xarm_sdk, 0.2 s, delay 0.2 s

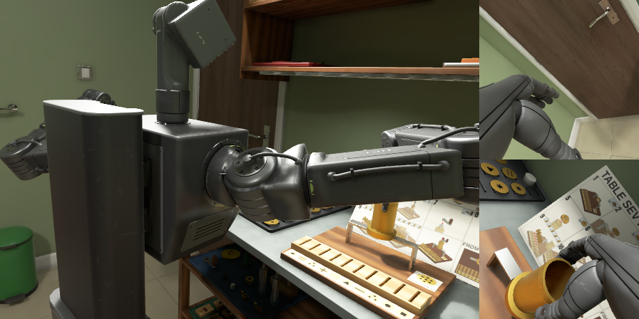R 523 -280 1014, -2 -1 -100, 97 25 -2, 59, tips 12 3 105, 20 75 105, 5 75 105, -8 36 47, -18 35 43. L 294 608 1080, 31 14 -94, -85 -40 -34, 81, tips 13 10 103, 18 -89 104, 3 -90 105, -11 -90 102, -24 -88 86. Base. Camera -325 -514 1304, 73 64 -24, 67 -74 6
right.set_servo_cartesian([523.3, -279.7, 1013.5, -178.7, 0.4, 104.8])
right.set_gripper_position(626)
right.move_thumb(11.7, 3.0, 104.8)
right.move_index(20.3, 74.7, 105.3)
right.move_middle(4.9, 75.2, 105.3)
right.move_ring(-8.0, 35.5, 47.2)
right.move_little(-17.9, 34.6, 42.8)
left.set_servo_cartesian([293.6, 608.0, 1079.5, -160.2, -0.1, -65.1])
left.set_gripper_position(850)
left.move_thumb(12.6, 10.4, 103.3)
left.move_index(17.7, -89.1, 104.2)
left.move_middle(3.3, -89.6, 105.2)
left.move_ring(-10.5, -90.1, 102.1)
left.move_little(-23.7, -87.9, 85.7)
base.move(0.0, 0.0, 0.0)

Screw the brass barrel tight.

right.set_servo_cartesian([524.1, -281.1, 1014.9, -179.2, 0.1, 159.3])
right.set_gripper_position(641)
right.move_thumb(12.7, 2.7, 104.8)
right.move_index(20.3, 76.5, 105.3)
right.move_middle(4.9, 76.1, 105.3)
right.move_ring(-8.1, 34.5, 52.2)
right.move_little(-17.9, 33.6, 46.8)
left.set_servo_cartesian([293.9, 608.2, 1079.3, -160.2, -0.1, -65.1])
